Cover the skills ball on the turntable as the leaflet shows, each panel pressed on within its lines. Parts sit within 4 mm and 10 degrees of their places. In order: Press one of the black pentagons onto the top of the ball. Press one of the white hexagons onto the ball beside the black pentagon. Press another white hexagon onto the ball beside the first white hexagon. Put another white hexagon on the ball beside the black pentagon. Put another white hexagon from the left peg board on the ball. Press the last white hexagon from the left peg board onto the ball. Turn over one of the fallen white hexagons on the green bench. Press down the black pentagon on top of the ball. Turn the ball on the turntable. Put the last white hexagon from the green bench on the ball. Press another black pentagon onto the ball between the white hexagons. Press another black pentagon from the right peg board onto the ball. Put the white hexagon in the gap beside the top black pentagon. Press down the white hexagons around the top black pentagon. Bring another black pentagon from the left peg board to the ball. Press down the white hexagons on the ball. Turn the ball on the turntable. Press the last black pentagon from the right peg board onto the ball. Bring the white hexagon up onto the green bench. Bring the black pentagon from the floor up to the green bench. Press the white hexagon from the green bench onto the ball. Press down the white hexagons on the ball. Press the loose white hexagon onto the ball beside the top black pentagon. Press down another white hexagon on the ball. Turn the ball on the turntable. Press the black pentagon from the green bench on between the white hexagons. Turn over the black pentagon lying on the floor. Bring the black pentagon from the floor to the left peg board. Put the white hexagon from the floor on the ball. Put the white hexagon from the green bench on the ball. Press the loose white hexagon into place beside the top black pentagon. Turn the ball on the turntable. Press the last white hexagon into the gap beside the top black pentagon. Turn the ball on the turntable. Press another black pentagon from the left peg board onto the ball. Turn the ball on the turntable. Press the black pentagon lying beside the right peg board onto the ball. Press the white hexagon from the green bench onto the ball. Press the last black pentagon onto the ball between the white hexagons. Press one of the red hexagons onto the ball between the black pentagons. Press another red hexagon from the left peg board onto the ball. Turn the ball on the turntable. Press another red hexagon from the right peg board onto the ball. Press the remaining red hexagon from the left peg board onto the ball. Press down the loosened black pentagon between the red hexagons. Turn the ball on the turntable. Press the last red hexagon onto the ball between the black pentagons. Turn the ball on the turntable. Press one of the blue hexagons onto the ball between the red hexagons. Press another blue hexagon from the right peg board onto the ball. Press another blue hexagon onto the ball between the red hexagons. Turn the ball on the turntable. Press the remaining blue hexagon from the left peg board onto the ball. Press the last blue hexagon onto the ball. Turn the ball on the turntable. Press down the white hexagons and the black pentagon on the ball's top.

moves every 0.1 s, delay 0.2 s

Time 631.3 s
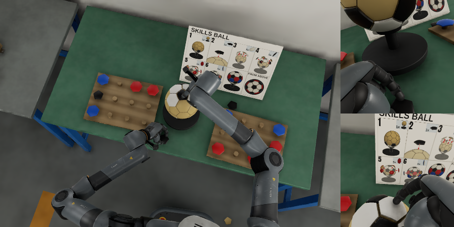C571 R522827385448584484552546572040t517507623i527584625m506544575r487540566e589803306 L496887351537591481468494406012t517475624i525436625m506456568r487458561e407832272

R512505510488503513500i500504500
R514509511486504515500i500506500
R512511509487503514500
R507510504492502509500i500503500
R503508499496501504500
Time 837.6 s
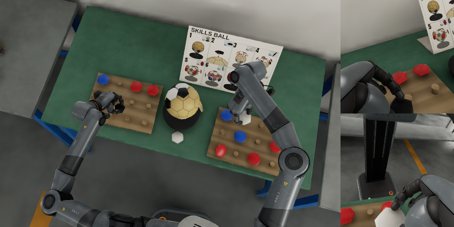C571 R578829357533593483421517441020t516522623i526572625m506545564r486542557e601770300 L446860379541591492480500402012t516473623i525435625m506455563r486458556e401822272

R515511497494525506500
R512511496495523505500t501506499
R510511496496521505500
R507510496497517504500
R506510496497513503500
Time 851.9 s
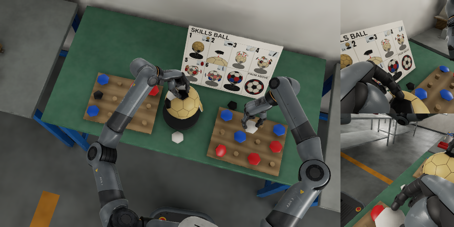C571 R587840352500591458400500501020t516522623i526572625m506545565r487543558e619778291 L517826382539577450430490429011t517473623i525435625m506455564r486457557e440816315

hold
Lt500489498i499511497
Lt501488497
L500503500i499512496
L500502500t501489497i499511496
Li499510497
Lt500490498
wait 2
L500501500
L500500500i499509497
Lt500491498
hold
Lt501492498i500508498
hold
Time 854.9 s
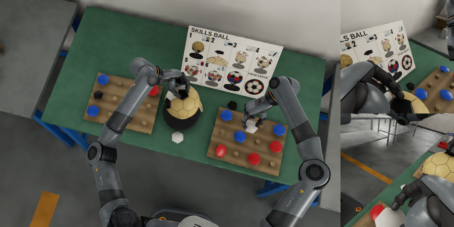C571 R587840352500591458400500501020t516522623i526572625m506545565r487543558e619778291 L517826383539577450430489429012t517474623i525435624m506456567r487458560e440815315

Lr500499498
Lt501495499
Lt501496499i500504499
L500499499m500500501r500501501
Lt501497499m500500502r500501502
Lt500497499i500503499
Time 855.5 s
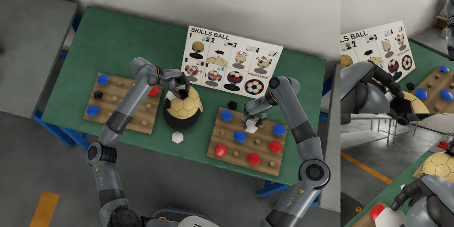C571 R587840352500591458400500501020t516522623i526572625m506545565r487543558e619778291 L517825383539577450430489429011t517473623i525435625m506456564r486457557e440815315

Lm500500502r500500502
hold
Lt501495500i500505499
Lt501494499i500506498m500500499r500500499
Lm500500498r500500498
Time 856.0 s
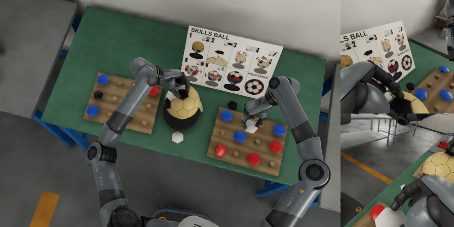C571 R587840352500591458400500501020t516522623i526572625m506545565r487543558e619778291 L517825382539577450430489429011t516473623i525435625m506456567r487458560e439815315

L500499500t501495499i500505499e498496501
hold
hold
hold
Lt501497499i500503499m500500501r500500501
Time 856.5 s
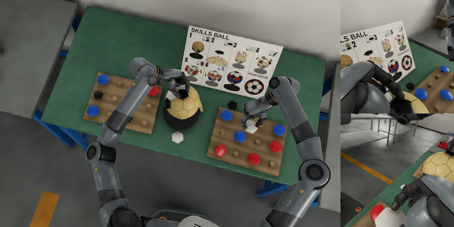C571 R587840352500591458400500501020t516522623i526572625m506545565r487543558e619778291 L517825382539577450430489429011t516473623i525435625m506456565r487458558e439814315

L500499500
Lt501498499i500502499m500500502r500501502
Lm500500502
Lt501496499i500504499
Lt501494499i500506499m500500499r500499500
Lt501493499m500500498r500499498
L500499499m500500497
L500498499t501494499r500499498
Lt501495499i500505498
Lt501496499
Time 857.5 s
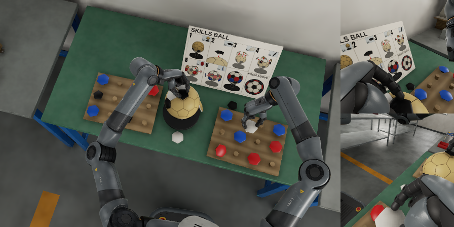C571 R587840352500591458400500501020t516522623i526572625m506545565r487543558e619778291 L517825382539577450430489429011t517473623i525434625m506456565r487458558e439814315

L500500500t501497500i500504499m500500501r500501501
Lm500500502
Lt501494499i500506499m500500501
Lt501495499i500505499
L500499500t501496499i500504499
Lt501497499i500503499
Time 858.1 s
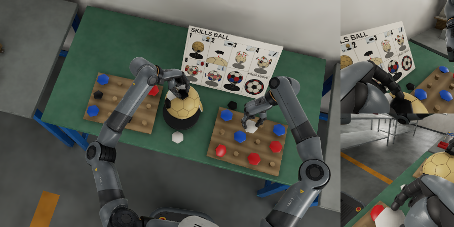C571 R587840352500591458400500501020t516522623i526572625m506545565r487543558e619778291 L517824382539577450430489429011t517473624i525435625m506456566r487458558e439814315

Lt501498499i500502499m500500501r500500501
Lm500500502r500500502
hold
Lt500494499i499505499
L500499500i499506499m500500499r500500499
Lt500493499m500500497r500499498
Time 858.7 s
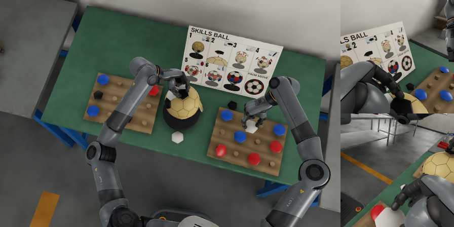C571 R587840352500591458400500501020t516522623i526572625m506545565r487543558e619778291 L517824382539577450430489429012t517473623i525435624m506456567r487458560e439814315

Lt501494499r500499497
Lt501495499
Lt501496499i499504498r500500499
Lt501497500i500503499m500500501r500501501
Lt501498499i500502499m500500502r500501502
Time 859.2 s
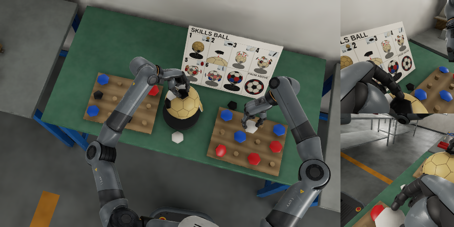C571 R587840352500591458400500501020t516522623i526572625m506545565r487543558e619778291 L517824383539577450430489429011t516473623i525435625m506456564r486457557e439814315

L500499499t501497499i500503499m500500503r500501502
Lt501496499i500504499m500500502
L500499500t501495499i500505499m500500501
Lt501494499i499506499m500500498r500499499
Lm500500497r500499498
hold
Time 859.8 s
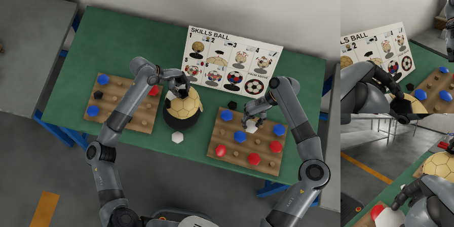C571 R587840352500591458400500501020t516522623i526572625m506545565r487543558e619778291 L517824382539577450430489429011t516473623i525435625m506456567r487458559e439814315

Lt501495499i500505498
L500499500t501496499
L500498500i500503499m500500501r500500501
Li500504499
Lt501494499i499506499
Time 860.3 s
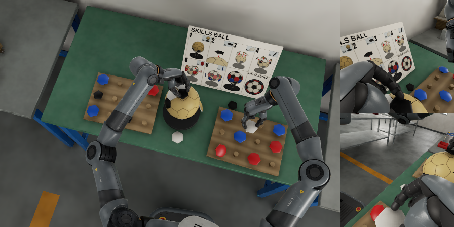C571 R587840352500591458400500501020t516522623i526572625m506545565r487543558e619778291 L517824383539577450430489429011t516473623i525435624m506456564r486458557e439814315

Lt501494499m500500499r500500499
hold
L499500499500500501500t501495499i499505498
L500500498503499503500t501496499i500504498
L502499498505497506500i500503499m500500501r500500501
L502500497505496507500i500504499m500500502
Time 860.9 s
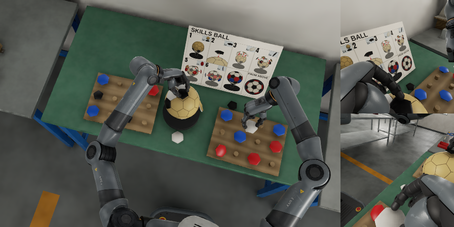C571 R587840352500591458400500501020t516522623i526572625m506545565r487543558e619778291 L517823382538578450431489429011t516473623i525435625m506456564r486458557e439814315

L502499497506497507500t501494499i499506499m500500501
L501500498505498506500t501494499m500500499
L501500499504498505500r500500499
L501503499502498503500m500499499
L500504499t501495499i499505498
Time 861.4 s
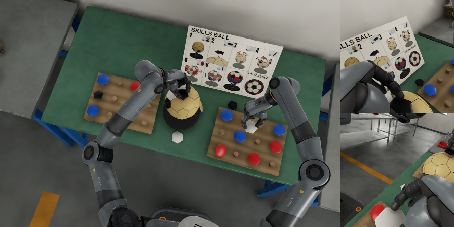C571 R587840352500591458400500501020t516522623i526572625m506545565r487543558e619778291 L517824381531586460436488424011t516473623i525435625m506456565r487457558e436813314

L499504500t501496499i500504499
L499502500m500500501r500500501
L500501500m500501502
L500501500
hold
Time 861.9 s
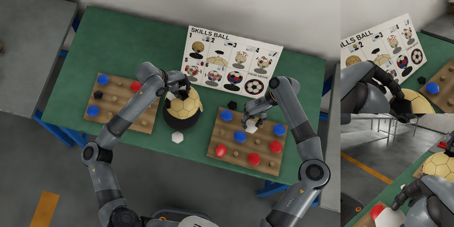C571 R587840352500591458400500501020t516522623i526572625m506545565r487543558e619778291 L517825381530587462437488423011t516473623i525435625m506455565r487458558e436813314

Lr500501501
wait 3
L500501500
Lt501497500
L500501500500500501500
Lt501495499
Li500505499r500499499
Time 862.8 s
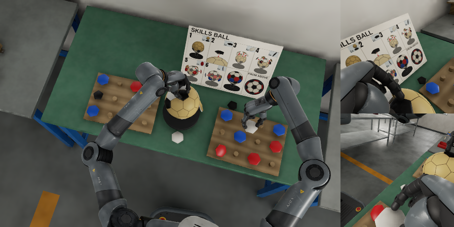C571 R587840352500591458400500501020t516522623i526572625m506545565r487543558e619778291 L517826381530587462437488423011t516473623i525435625m506456566r487458559e436813314

Lt501494498i499506498m500499499
L500503500t501493498m500499498r500499498
L500504500i499507498
L500506499t501490498i499509497
L500507500t502488497i499512496m500500499
L499508500t502487497
L499510500t502486497i499513496
hold
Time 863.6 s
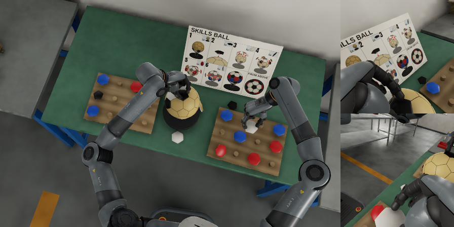C571 R587840352500591458400500501020t516522623i526572625m506545565r487543558e619778291 L517826381530588462437488423011t516473623i525436624m506455564r486457557e436813314

hold
hold
Lt501487497i499512496
Lt501488497
Li499511497
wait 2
L500507500
L500505500
Lt501489498i499510497
Lt501490497
Lt501490498i499509498
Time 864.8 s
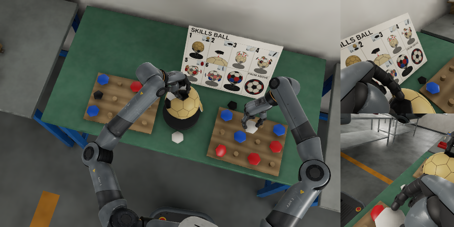C571 R587840352500591458400500501020t516522623i526572625m506545565r487543558e619778291 L517826381530588462437488423011t516473623i525436624m506455564r486457557e436814314

Lt501491498i499508498
L499504500
L499502500
L499500500t501492498i499507498
Lt501493498i499506498
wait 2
L500499500i499507498
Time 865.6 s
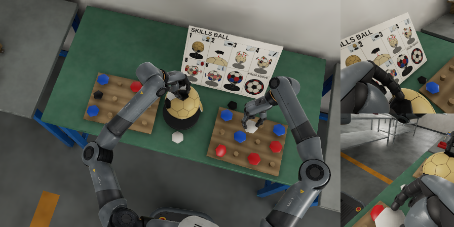C571 R587840352500591458400500501020t516522623i526572625m506545565r487543558e619778291 L517826381530588462437488423011t516473623i525435625m506455564r486457557e436813314

L500498500t501491498i499509497
Lt501490498i499510497
Lt502492499i500508498
Lt502496499i500504499
Lt502497499i500503499m500500501
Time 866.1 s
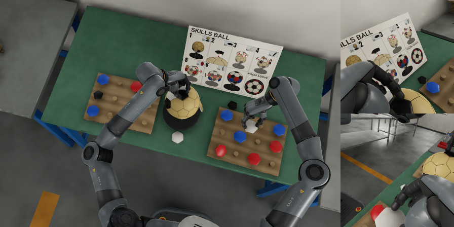C571 R587840353500591458400500501020t516522623i526572625m506545565r487543558e619778291 L517825382529588462437487423011t515473623i525435624m506455564r486457557e436813314

Lt501498499i500502499m500501502r500501501
Lm500501503r500501502
L500499500t501496499i500504499
Lt501494499i499506499m500500501
Lm500499498r500499499
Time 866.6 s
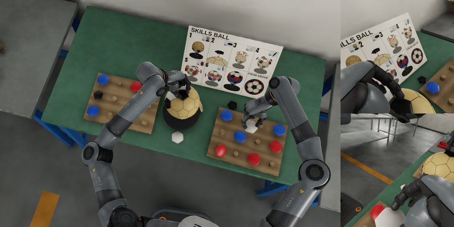C571 R587840352500591458400500501020t516522623i526572625m506545565r487543558e619778291 L517825382529588462437487423011t516473623i525435624m506456566r487458558e436813314

Lr500499498
hold
Lt501495499i500505498
L500499500t501496500i500504499
Lm500501501r500500501
L500499499
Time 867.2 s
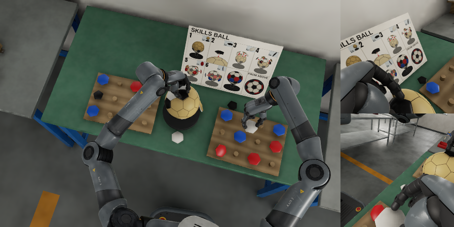C571 R587840352500591458400500501020t516522623i526572625m506545565r487543558e619778291 L517825382529588462437487423011t516473623i525435625m506455564r486457557e436813314

Lt501497499i500503499r500501502
Lt501498499i500502499m500500502
Lr500501502
Lm500500502
L500499500t501496499i500504499
Lt501494499i500506499m500500499r500500499
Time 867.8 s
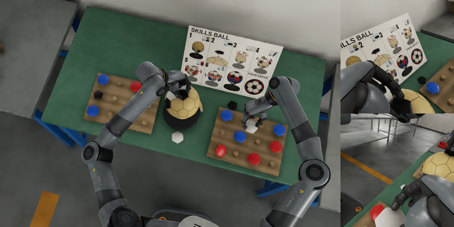C571 R587840352500591458400500501020t516522623i526572625m506545565r487543558e619778291 L517825381529588462437487423011t517473623i525435624m506456567r487458559e436813314

L500499500m500500498r500499498
Lm500500497
Lm500499498r500499498
Lt501496499i500504499
Lt501497499i500503499r500501500
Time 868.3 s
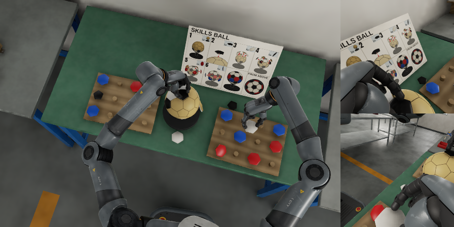C571 R587840352500591458400500501020t516522623i526572625m506545565r487543558e619778291 L517824381529588462437487423011t517473623i525435625m506456565r487458558e436813314

L500499500m500501502r500501501
Lt501498500i500502499r500501502
L500499500t501497500i500503499m500501503r500500502
Lt501496499i500504499m500500501
hold
Lm500499499r500500499
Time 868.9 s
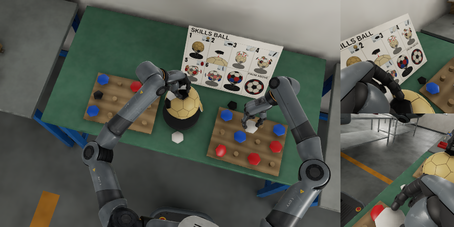C571 R587840352500591458400500501020t516522623i526572625m506545565r487543558e619778291 L517824382529588462437487423011t517473623i525435624m506456567r487458559e436813314

hold
L500499500t501495499i500505499m500500498
L500498500r500499499
Lr500499499
hold
hold
